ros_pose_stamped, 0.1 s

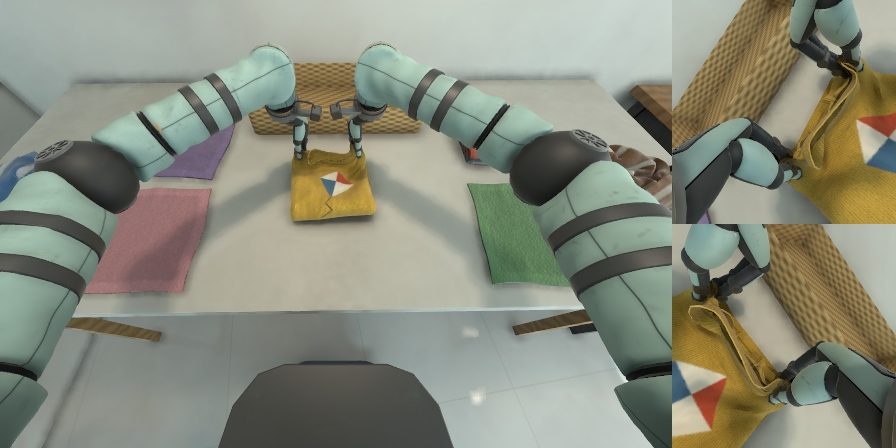R 650 -51 56, -32 -6 -95, 92 20 -32, 0, tips 11 32 106, 19 42 106, 3 44 107. L 643 86 56, -32 6 -95, -93 19 33, 0, tips 15 -30 105, 18 -43 106, 3 -38 104. Base. Head 0 45. Camera 202 0 468, 51 0 -86, 0 -100 0
right_pose: {position: {x: 0.6499, y: -0.0505, z: 0.0556}, orientation: {x: -0.620, y: -0.767, z: 0.127, w: 0.105}}
right_gripper: {position: 0.0000}
right_thumb: {thumb_x: 0.0109, thumb_y: 0.0325, thumb_z: 0.1057}
right_index: {index_x: 0.0186, index_y: 0.0421, index_z: 0.1055}
right_middle: {middle_x: 0.0032, middle_y: 0.0438, middle_z: 0.1070}
left_pose: {position: {x: 0.6434, y: 0.0855, z: 0.0561}, orientation: {x: 0.625, y: -0.763, z: -0.128, w: 0.106}}
left_gripper: {position: 0.0000}
left_thumb: {thumb_x: 0.0150, thumb_y: -0.0303, thumb_z: 0.1049}
left_index: {index_x: 0.0183, index_y: -0.0425, index_z: 0.1056}
left_middle: {middle_x: 0.0034, middle_y: -0.0382, middle_z: 0.1043}
base: {forward: 0.0000, left: 0.0000, turn_left: 0.000}
head: {pan: -0.001, tilt: 0.780}

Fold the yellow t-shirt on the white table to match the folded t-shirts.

right_pose: {position: {x: 0.6511, y: -0.0504, z: 0.0530}, orientation: {x: -0.621, y: -0.765, z: 0.135, w: 0.107}}
right_thumb: {thumb_x: 0.0214, thumb_y: 0.0847, thumb_z: 0.0660}
right_index: {index_x: 0.0128, index_y: 0.0091, index_z: 0.0816}
right_middle: {middle_x: 0.0051, middle_y: 0.0231, middle_z: 0.0927}
left_pose: {position: {x: 0.6450, y: 0.0857, z: 0.0538}, orientation: {x: 0.625, y: -0.762, z: -0.133, w: 0.107}}
left_thumb: {thumb_x: 0.0215, thumb_y: -0.0781, thumb_z: 0.0688}
left_index: {index_x: 0.0129, index_y: -0.0087, index_z: 0.0816}
left_middle: {middle_x: 0.0054, middle_y: -0.0228, middle_z: 0.0934}
base: {forward: -0.0001, left: 0.0000, turn_left: 0.000}
head: {pan: 0.001, tilt: 0.779}
